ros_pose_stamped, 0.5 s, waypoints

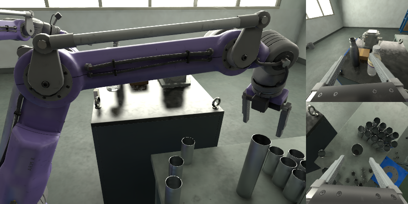R 470 -572 170, 37 -8 -93, -22 -98 0, 80. L 594 293 256, 86 -36 -36, -39 -92 1, 80. Camera -95 -589 503, 72 49 -49, 57 -82 1
right_pose: {position: {x: 0.4697, y: -0.5719, z: 0.1697}, orientation: {x: 0.976, y: -0.107, z: 0.191, w: 0.022}}
right_gripper: {position: 0.0797}
left_pose: {position: {x: 0.5935, y: 0.2926, z: 0.2565}, orientation: {x: 0.808, y: -0.160, z: 0.555, w: 0.116}}
left_gripper: {position: 0.0800}

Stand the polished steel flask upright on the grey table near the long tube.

right_pose: {position: {x: 0.4698, y: -0.5719, z: 0.1694}, orientation: {x: 0.976, y: -0.107, z: 0.191, w: 0.022}}
left_pose: {position: {x: 0.7543, y: 0.2485, z: 0.2204}, orientation: {x: 0.821, y: -0.135, z: 0.548, w: 0.088}}
